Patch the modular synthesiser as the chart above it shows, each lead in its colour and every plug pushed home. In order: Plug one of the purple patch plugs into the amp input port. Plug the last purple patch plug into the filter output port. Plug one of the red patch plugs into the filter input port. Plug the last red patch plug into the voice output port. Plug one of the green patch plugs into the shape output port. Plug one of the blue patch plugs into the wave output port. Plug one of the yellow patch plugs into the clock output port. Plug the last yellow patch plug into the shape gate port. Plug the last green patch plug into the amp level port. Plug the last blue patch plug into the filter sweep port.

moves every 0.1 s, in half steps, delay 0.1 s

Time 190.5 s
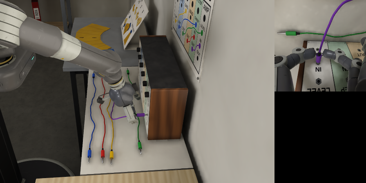C534 R502683481537592511487493599015t500479658i530609669m500517661r470609669e419562416

Rt500506500i500513489m500495500r500514489
hold
Rt500505500m500495500
Rt500504500m500495500
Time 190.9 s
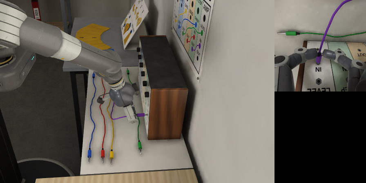C534 R502683481537592511487493599006t500484658i530623658m500513660r470624658e419562416

Rt500504500m500495500
Rt500504500m500495500
Rt500502498i500500501m500496498
R508500500t500507495i500498502m500488493r500495504
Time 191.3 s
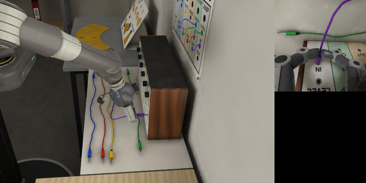C534 R501683480537592511487493599000t500486659i530624657m500510661r470624657e419562416

R514502501t500512492i500493506m500481487r500493506
R520500501500500500500t500514491i500493506m500478486r500493506
R526500503i500492506r500492506
R530500504i500492506r500492506
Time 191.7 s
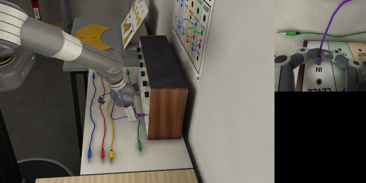C534 R503683480536593511488493599000t500487658i530619662m500509660r470618663e421562417

R528498503i500492506r500492506e512510505
R518498501i500492505r500492505e506508500
Ri500492505r500492505e504504500
Ri500492505r500492505
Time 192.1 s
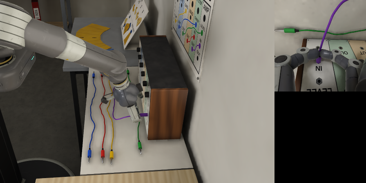C534 R505684481536593511488493599000t500487658i530609669m500509660r470608670e422563417

Ri500492505r500492505
R516498501i500492504
Rt500513492i500494503m500480487r500497502
R512498501t500505496i500504498m500489492r500505497
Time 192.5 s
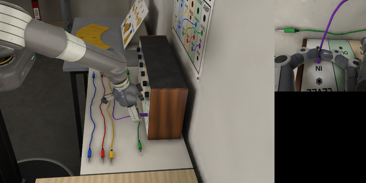C534 R505684481536593511488493599000t500487658i530599674m500509660r470600675e422564417

R508498500t500491500i500516490m500508498r500513492
R504496498t500482501i500516490m500521500r500522484
R498494498t500480502i500516489m500524501
R486486497t500482502i500513490m500518502r500513490
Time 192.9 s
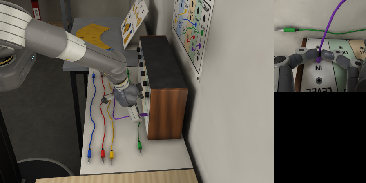C534 R506683481537592511488493599019t500477658i530613666m500520659r470615665e421563417

R474474497t500491501i500510492m500507501r500507495
R468458498
R466448508500496500500t500499500e460462498
R464458546502482502500t500501499e482476505
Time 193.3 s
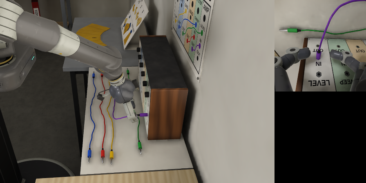C534 R500676481537592511487493599043t500465659i530624657m500532660r470624658e414555416

R465480586502466502500e511492513
R472498611502458502500e539508520
R476510619504454502500e555520525
R478514617504454502500e561526529
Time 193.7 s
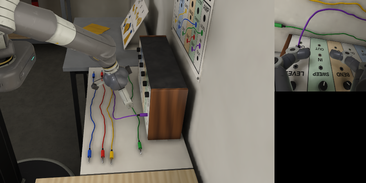C534 R492672500532592521462492592043t500466658i530624657m500532660r470623658e421556420

R476514617504454502500e564530537
R476514619504454502500e566534542
R476514619504454502500e568538546
R478514617504454502500e567540554
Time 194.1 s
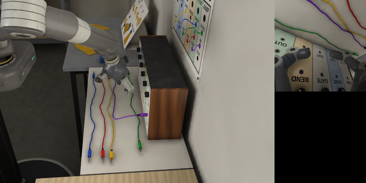C534 R487675527520592533432489573042t500466658i530624657m500532660r470623658e436563430

R476512617502454502500e567542562
R476512619502454502500e565546565
R476514619504456504500e562546575
R476514619504456504500e560548585
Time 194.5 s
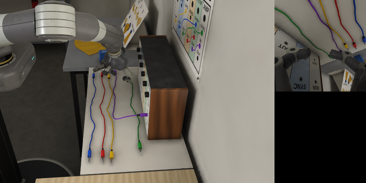C534 R482678554505592539411487544042t500466658i530624657m500532660r470623658e451572445

R478512619502454502500e555548593
R478512619502454502500e549548601
R476514619502454502500e542550610
R478518613500458502500e532548610
